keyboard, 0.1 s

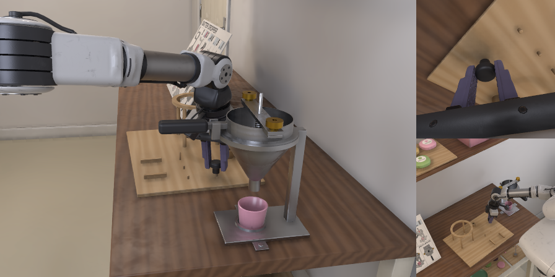R 27 388 803, 8 98 19, -95 1 32, 26. Camera 429, 1 38 93, 100 -2 0

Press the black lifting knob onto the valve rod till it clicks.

> a3 r15 s3 x26
